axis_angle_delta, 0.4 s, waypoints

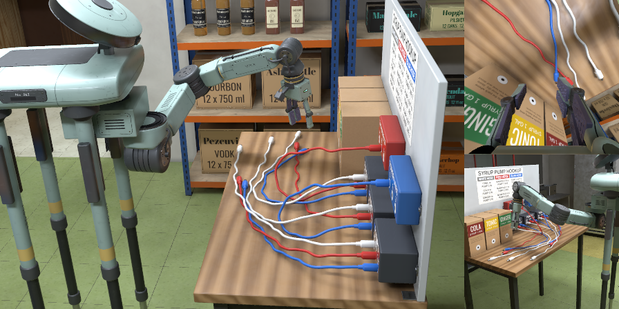R 688 260 159, 16 14 -98, -65 76 0, 56. Base. Camera 581 -1541 889, -6 90 -42, 100 5 -5

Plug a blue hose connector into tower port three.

position: -0.1 6.5 -7.7; rotation: 0.03 0.07 1.00 6.2
